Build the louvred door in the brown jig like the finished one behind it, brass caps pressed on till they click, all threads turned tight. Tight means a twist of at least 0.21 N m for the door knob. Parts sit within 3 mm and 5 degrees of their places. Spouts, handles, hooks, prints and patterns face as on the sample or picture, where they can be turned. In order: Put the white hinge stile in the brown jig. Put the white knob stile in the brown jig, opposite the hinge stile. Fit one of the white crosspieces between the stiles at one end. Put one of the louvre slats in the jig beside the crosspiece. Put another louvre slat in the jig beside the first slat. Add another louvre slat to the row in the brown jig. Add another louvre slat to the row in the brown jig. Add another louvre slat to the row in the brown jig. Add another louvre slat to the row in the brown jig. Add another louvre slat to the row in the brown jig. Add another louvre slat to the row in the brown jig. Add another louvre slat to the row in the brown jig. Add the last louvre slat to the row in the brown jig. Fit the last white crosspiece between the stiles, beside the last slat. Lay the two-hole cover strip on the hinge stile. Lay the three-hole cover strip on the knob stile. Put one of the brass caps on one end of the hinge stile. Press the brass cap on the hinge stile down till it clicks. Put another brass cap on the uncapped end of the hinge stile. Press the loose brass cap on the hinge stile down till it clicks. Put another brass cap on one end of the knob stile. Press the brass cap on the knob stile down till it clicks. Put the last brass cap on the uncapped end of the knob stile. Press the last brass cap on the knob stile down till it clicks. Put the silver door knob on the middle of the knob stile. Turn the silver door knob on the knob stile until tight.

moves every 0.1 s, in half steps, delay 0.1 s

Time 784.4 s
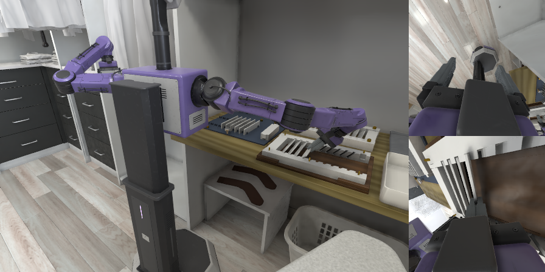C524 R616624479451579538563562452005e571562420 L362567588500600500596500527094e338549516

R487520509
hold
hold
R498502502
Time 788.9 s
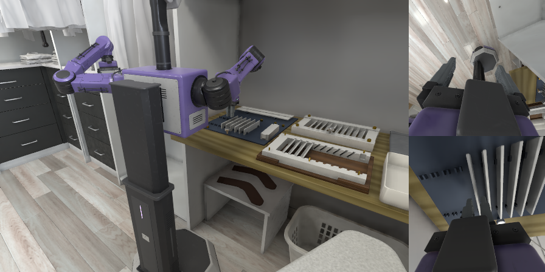C524 R538620588500600500577500436019e552528514 L362567588500600500596500527094e338549516

hold
hold
R500518500
R500534500
R500548502
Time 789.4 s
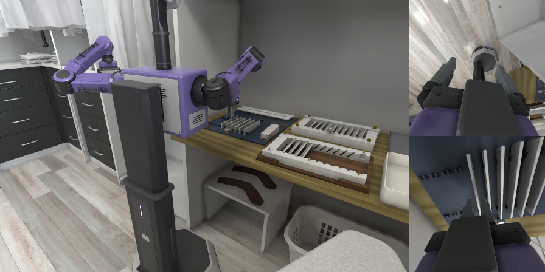C524 R538621588500600500577500436019e552528514 L362567588500600500596500527094e338549516

R500546502
R500534500
hold
hold
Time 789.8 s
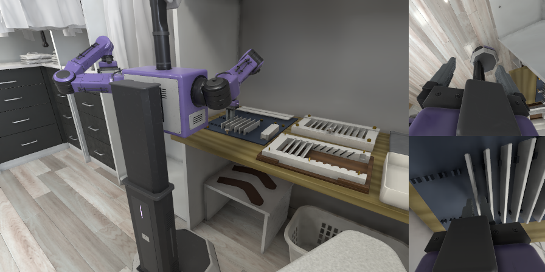C524 R538627589500600500577500436019e551532516 L362567588500600500596500527094e338549516

hold
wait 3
R500500500500500500481
hold
hold
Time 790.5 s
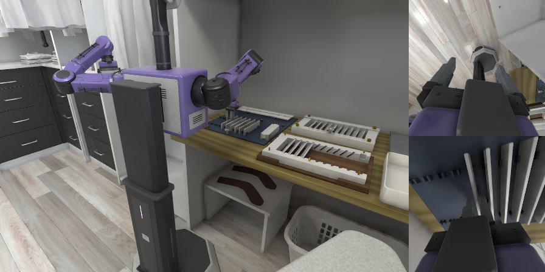C524 R538628588500600500577500436017e551532516 L362567588500600500596500527094e338549516

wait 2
R500498500
R500484500e505496493
R500460500e507484487
R505436493
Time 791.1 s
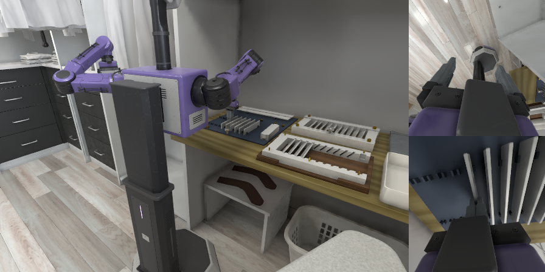C524 R538628588500600500577500436005e551532516 L362567588500600500596500527094e338549516

R514420483502500502500
R529424463504500504500
R549446441507500507500
R565470422509500511500e574470405
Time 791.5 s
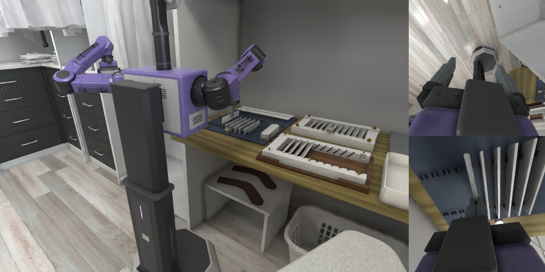C524 R539617587500600501577501436005e554526511 L361567588500600500596500527094e338549516

R580488404509498513500e584484388
R587498396511498513500e587496374
R590502389511498513500e580506364
R588502390511500513500e572516359
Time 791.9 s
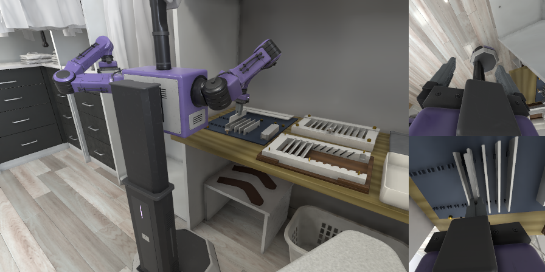C524 R551613573494600507577509437005e566521495 L362567588500600500596500527094e338549516

R588502388511500515500
R588502388511500515500
R590504385511498515500
R588504386511498513500e529554351
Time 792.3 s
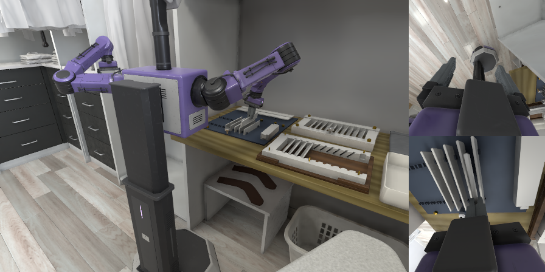C524 R565613556486598514576519438005e576524473 L361567588500600500596500527094e338549516

R588504386511498513500e517564352
R588502386511500513500e505572357
R588502384511500513500e494580364
R588502384511500513500e485586375
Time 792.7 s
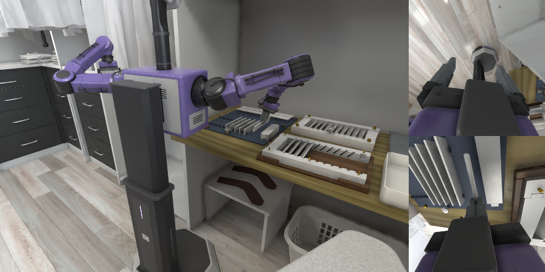C524 R578614539479596520575529440005e580533449 L362567588500600500596500527094e338549516

R586504384511498513500e475594384
R586504384511498515500
R586504382509498515500
R586504380509498515500
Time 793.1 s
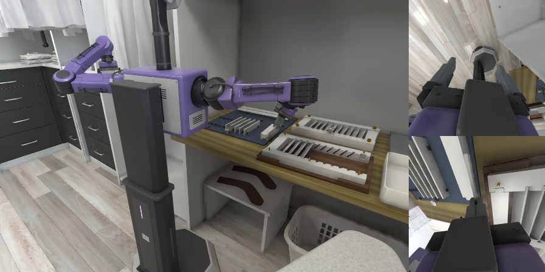C524 R592614521472592527572539443005e577548430 L362567588500600500596500527094e338549516

R586502380509498513500
R586502380511500513500
R585502378511500513500
R585502378511500513500
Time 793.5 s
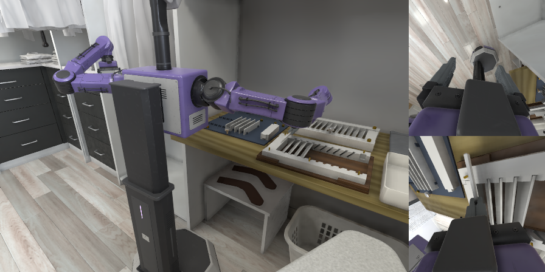C524 R605614503465588532569548446005e571561420 L362567588500600500596500527094e338549516

R583502376511498513500
R582502380511498513500
R576504387509500513500
R564508408507500511500
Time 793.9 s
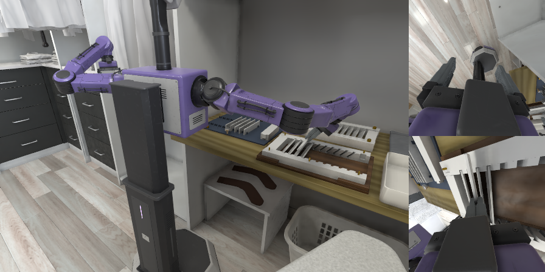C524 R617615485458582538566556450005e570564419 L362567588500600500596500527094e338549516

R548514433505500506500
R531514461502500502500
R516510480
hold
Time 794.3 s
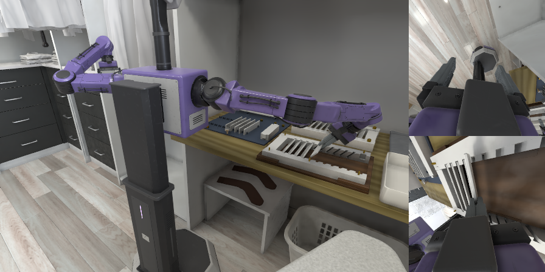C524 R625617472454579541563562452005e573558422 L362567588500600500596500527094e338549516

R504502496
hold
hold
hold
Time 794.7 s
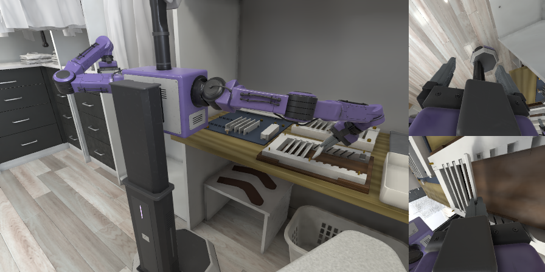C524 R626617471454579541563561452005e573556423 L362567588500600500596500527094e338549516

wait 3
R494504503
R490510505
R486512505
R488512501
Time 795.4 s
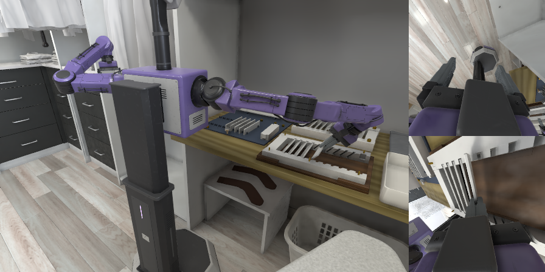C524 R625618472454579541563561452005e573557423 L362567588500600500596500527094e338549516

R488512503498498502500
R488514505496496504500
R487522511494494505500
R484530518
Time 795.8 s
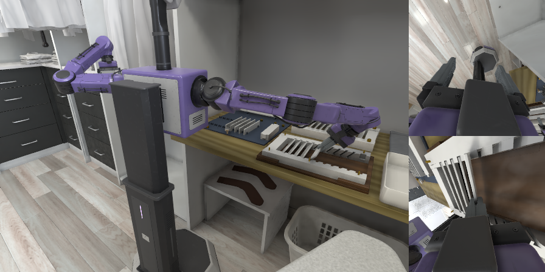C524 R624620472453579540563562452005e573558422 L361567588500600500596500527094e338549516

R480536520496496502500
R478536518
R481528514
R487520509
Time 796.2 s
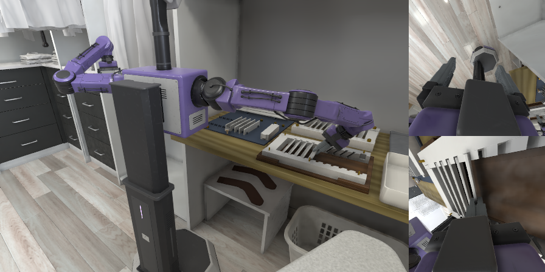C524 R620626475451579537563561452005e574556424 L362567588500600500596500527094e338549516

R493512507
hold
hold
hold
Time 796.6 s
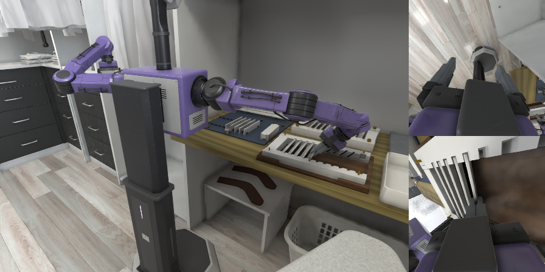C524 R619628476451579537563561452005e574556424 L362567588500600500596500527094e338549516

R500500500500500500510
R500500500500500500508
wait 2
R500496498
R507480493
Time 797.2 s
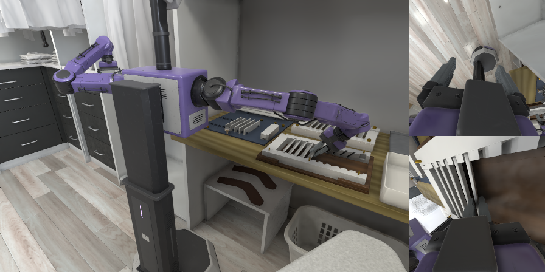C524 R619628476451579537563561452013e574556424 L362567588500600500596500527094e338549516

R515458489
R519430488
R515410489
R509412491
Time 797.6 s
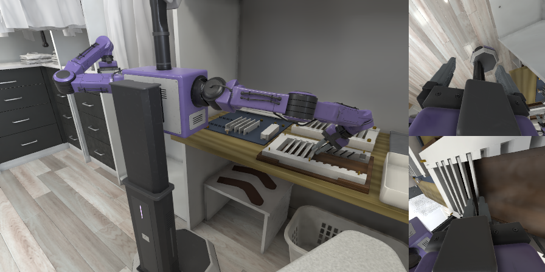C524 R621623475451579537563561452013e573557423 L362567588500600500596500527094e338549516

R505426493
R502454496
hold
hold
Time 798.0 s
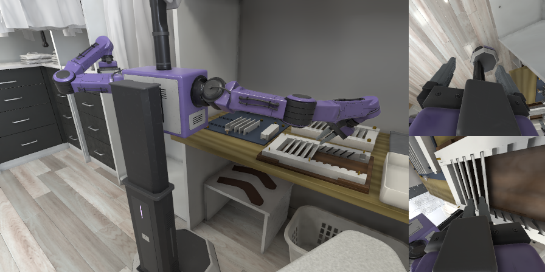C524 R622610474451579537563561452013e572559421 L361567588500600500596500527094e338549516

hold
hold
hold
B500500505
B500500513
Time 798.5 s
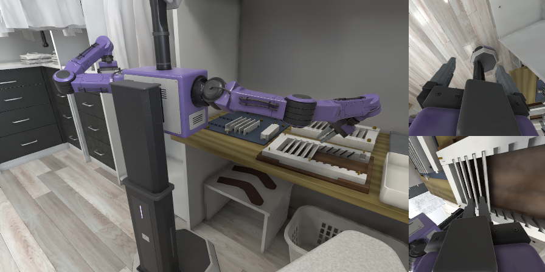C524 R622609474451579537563561452013e572559421 L362567588500600500596500527094e338549516

B500500523
R500498502 L498500500 B500500532
R498498504 B500500540
B500500549
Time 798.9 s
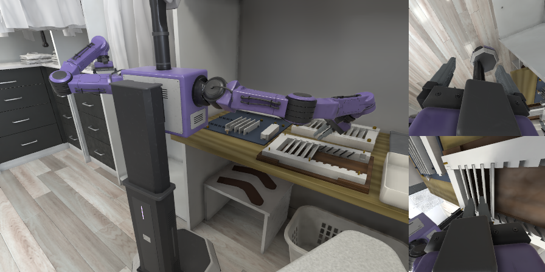C524 R623609484449579534565562456013e575559428 L356566582500600500595500532094e337549510

L498500498 B500500556
R500500502 B500500563
R500500502 B500500569
B500500575
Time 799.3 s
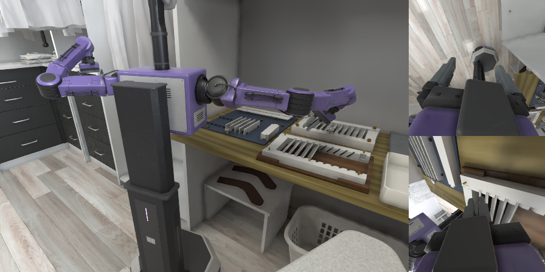C524 R620609511444579526572561467013e582559449 L341566566500600500589500546094e334549492

B500500579
L498500498 B500500582
B500500584
B500500585
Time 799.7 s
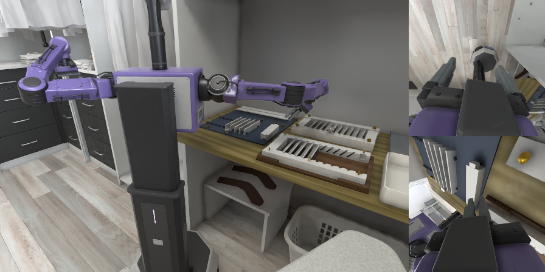C524 R609609548440579513577561484013e586558479 L324567540500600500576500565094e334549465

B500500585
B500500585
B500500583
B500500580
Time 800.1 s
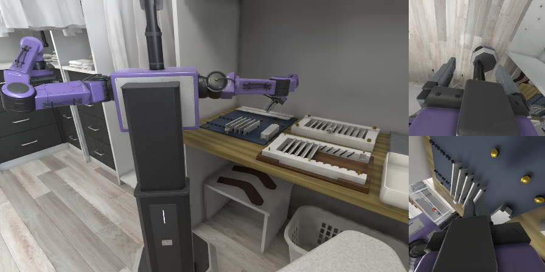C524 R587609585439579497579561503013e582558513 L314566507500600500558500582094e342549437

B500500576
R500500500 B500500571
B500500565
L500500502 B500500558
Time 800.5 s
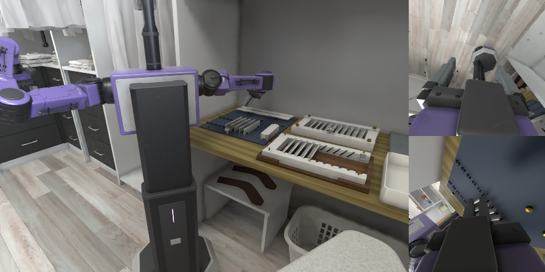C524 R561609613441579484576561520013e572558541 L311567476500600500538500592094e354549414

B500500551
R502500500 B500500542
B500500534
L500500502 B500500525
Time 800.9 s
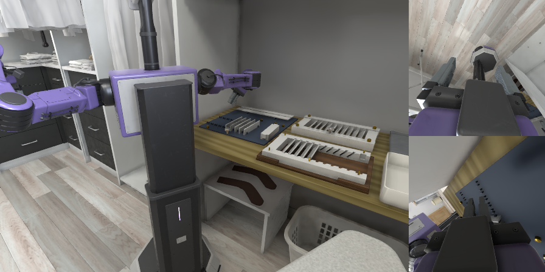C524 R539609628444579475572561532013e561558559 L314567455500600500524500597094e365549400

R502500498 B500500516
R504500498 L500500504 B499500506
L500500502 B492500501
B478500499
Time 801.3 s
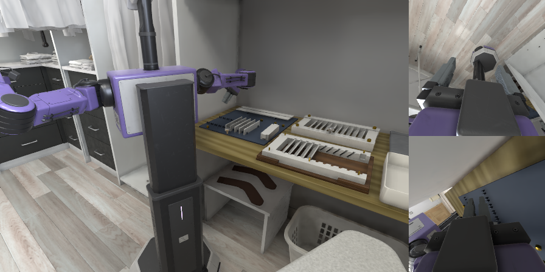C524 R532609632445579472571561536013e557558564 L315567448500600500519500598094e369549396

B462500499
B450500499
B443500500
B441500500
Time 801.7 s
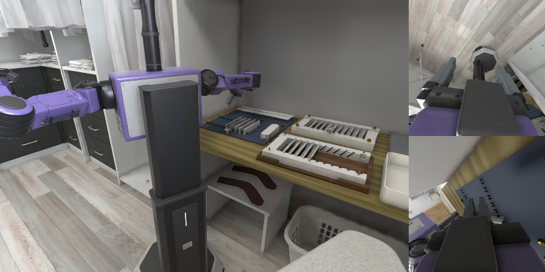C524 R539610621445579472571561535013e564559552 L321567437501600499519500598094e375549384

B445500500
B454500499
B468500500
B483500500
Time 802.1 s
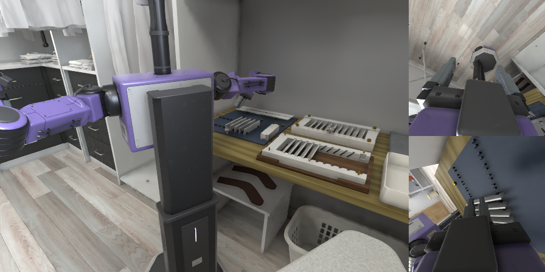C524 R550609600445579473570561535013e575559532 L333566416500600500519500598094e386549365

B496500497
B501500488
B501500477
L500500502 B500500466
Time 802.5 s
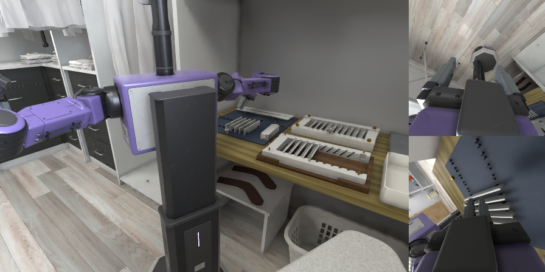C524 R553609596445579473571561535013e578559527 L334567415500600500520500598094e387549362

R505498493 B500500456
R505498493 B500500447
L498500504 B500500439
B500500432
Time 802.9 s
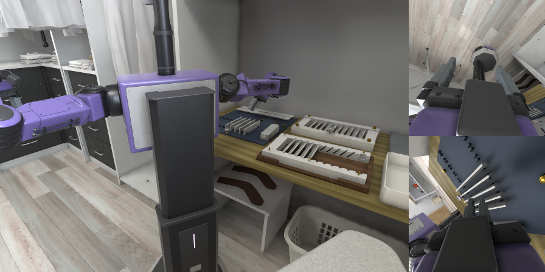C524 R571609584442579480575561526013e587559514 L332567431500600500531500595094e378549372

B500500426
R504500498 B500500421
B500500418
B500500416
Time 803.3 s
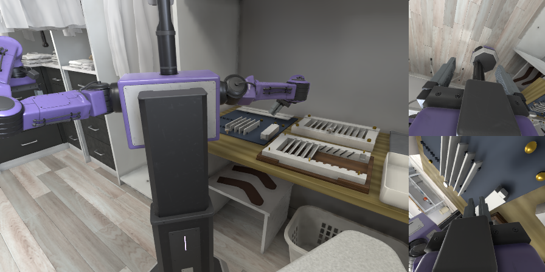C524 R598609560439579492578561510013e598559488 L331567461500600500550500586094e364549393

L500500502 B500500417
B500500418
B500500421
B500500424
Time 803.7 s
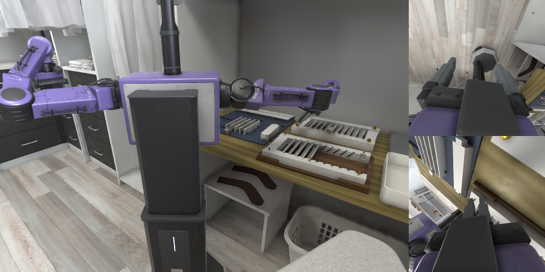C524 R622609526439579507578561491013e605559456 L339567493500600500570500572094e355549420

L500500498 B500500430
B500500438
R498500502 B500500446
B500500455
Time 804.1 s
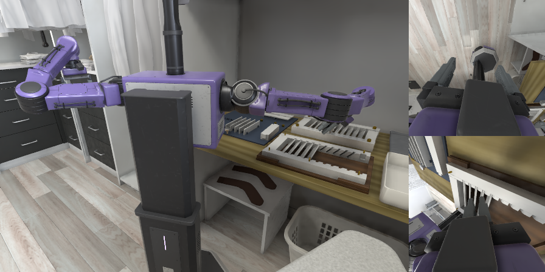C524 R635609493442579520575562475013e604559428 L352567519500600500583500556094e352549444

B500500464
R498500502 L498500498 B500500475
B500500486
R498498504
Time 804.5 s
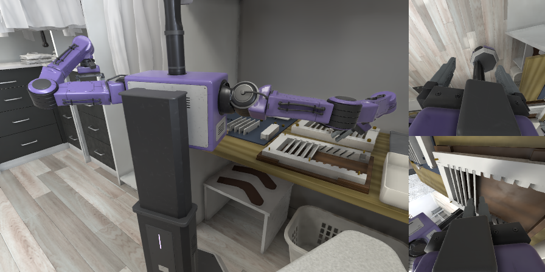C524 R639609475444579526572562467013e601559413 L361567531500600500589500546094e353549457

L498500498
hold
hold
hold
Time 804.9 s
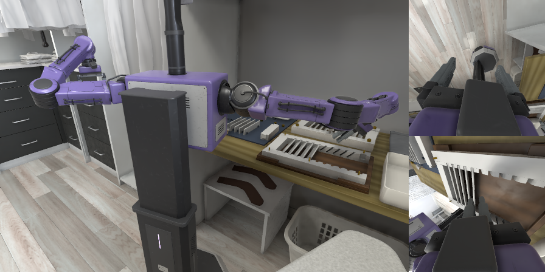C524 R639609474444579526571561466013e601559412 L361567532500600500589500546094e353549457

R484502520498502496506
R464502541495502494500
R440504568493504491500
R423504585493506487500
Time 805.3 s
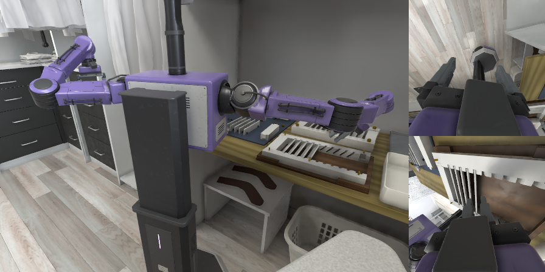C524 R637610477446580525572560465019e601560411 L361566532500600500589500546094e353549457

R412504598493506485500
R407504605493508485500
R405504609491508485500
R405506609491508485500
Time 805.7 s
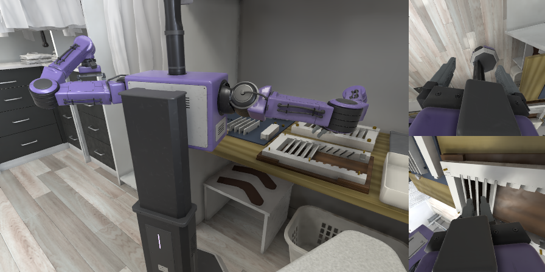C524 R624610492453585523575552460019e600560411 L361567532500600500589500546094e353549457

R403506609491506485500
R403506609491506485500
R403506609491508485500
R403506607491508485500
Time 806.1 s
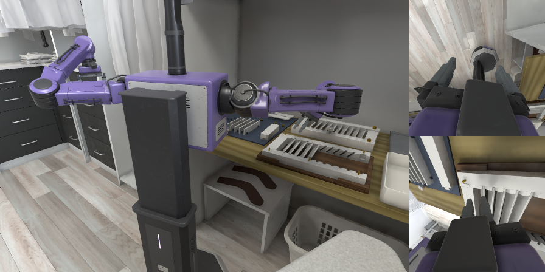C524 R609611509461590519578543454019e603551418 L361567532500600500589500546094e353549457

R403506609493508485500
R403506609493508485500
R403506609492508483500
R403506609490508483500
